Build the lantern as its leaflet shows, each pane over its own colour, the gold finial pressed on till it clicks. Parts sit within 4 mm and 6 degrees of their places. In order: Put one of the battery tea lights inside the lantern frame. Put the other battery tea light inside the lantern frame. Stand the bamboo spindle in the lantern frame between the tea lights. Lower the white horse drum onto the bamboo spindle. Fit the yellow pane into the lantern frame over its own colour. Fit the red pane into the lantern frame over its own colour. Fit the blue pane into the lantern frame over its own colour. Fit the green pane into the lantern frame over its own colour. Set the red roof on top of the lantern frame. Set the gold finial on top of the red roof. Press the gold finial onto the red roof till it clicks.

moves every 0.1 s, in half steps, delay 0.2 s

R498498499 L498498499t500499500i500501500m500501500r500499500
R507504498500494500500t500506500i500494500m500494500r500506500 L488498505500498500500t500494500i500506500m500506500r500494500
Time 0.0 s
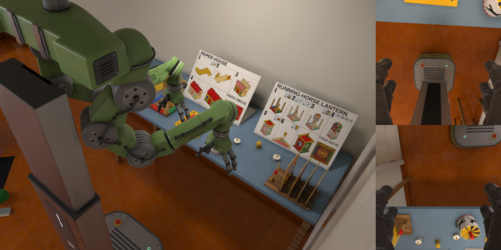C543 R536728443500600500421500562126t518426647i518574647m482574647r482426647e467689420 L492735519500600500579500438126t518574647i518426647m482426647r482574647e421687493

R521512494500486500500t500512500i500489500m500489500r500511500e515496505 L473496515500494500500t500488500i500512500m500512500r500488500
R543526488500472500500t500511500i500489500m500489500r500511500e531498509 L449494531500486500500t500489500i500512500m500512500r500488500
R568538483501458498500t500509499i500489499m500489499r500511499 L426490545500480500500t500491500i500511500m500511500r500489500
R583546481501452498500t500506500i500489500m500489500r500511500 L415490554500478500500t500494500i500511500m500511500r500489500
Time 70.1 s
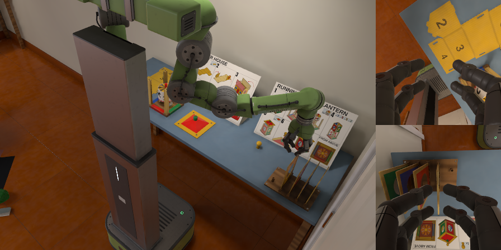C543 R619727461505600497423506564014t518485646i518515647m482515646r482485646e542679473 L411722635501600500595499532039t518528646i518473647m482473647r482527647e428680563

hold
hold
hold
R492506498
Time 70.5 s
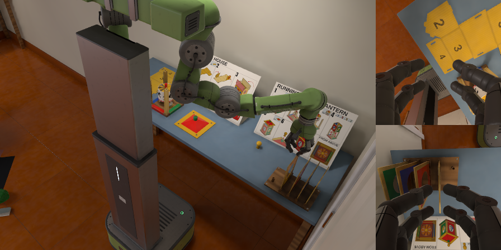C543 R622729463504600496423505563014t518485646i518515647m482515646r482485646e543679473 L414722636500600500595500532039t518528646i518473647m482473647r482527647e428680564

R498522499502500501500
R502530501 L504500501
R502528501
R500518500
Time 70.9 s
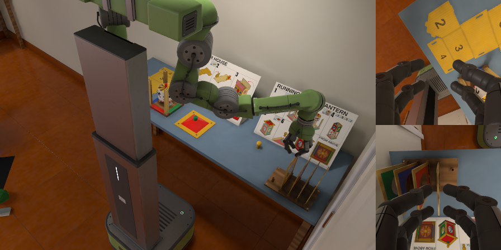C543 R620731462504600497423505563014t518485646i518515647m482515646r482485646e543680473 L412722636500600500595500532039t518528646i518473647m482473647r482527647e428680563

hold
hold
hold
R501514498
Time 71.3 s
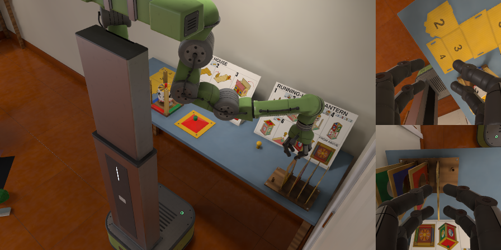C543 R621735462504600497423505564014t518485646i518515647m482515646r482485646e543682473 L414722636500600500595500532039t518528646i518473647m482473647r482527647e428680563

R502534499
R502548499
R505552497502500501500t500503500i500497500m500498500r500502500
R503542497t500505500i500495500m500496500r500504500
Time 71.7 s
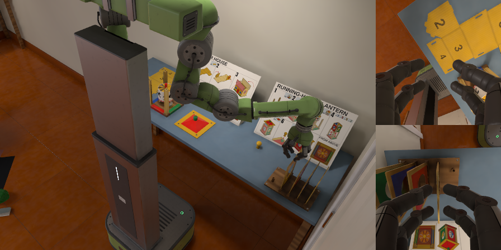C543 R621740462503600497423505564014t518485646i518515647m482515646r482485646e543684473 L413722636500600500595500532039t518528646i518473647m482473647r482527647e428680563

R499526498
R496512499t500505500i500495500m500496500r500504500
Rt500505500i500495500m500496500r500504500
Rt500505500i500495500m500496500r500504500
